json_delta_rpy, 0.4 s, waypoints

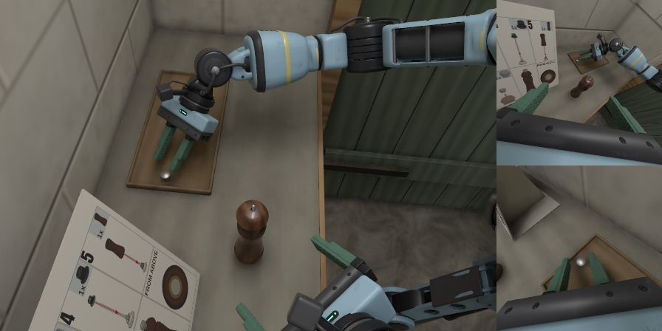R 642 -238 61, 38 58 -72, 84 -55 0, 34. L 413 81 280, 47 -68 -56, -68 -68 25, 110. Base. Camera 462 279 766, 2 -60 -80, -99 -9 5

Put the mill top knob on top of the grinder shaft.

{"right": {"position": {"x": 6.5, "y": 11.6, "z": -36.0}, "rotation": {"roll": 0.0, "pitch": 0.1, "yaw": 0.0}}, "left": {"position": {"x": 0.1, "y": 0.0, "z": -0.1}}}
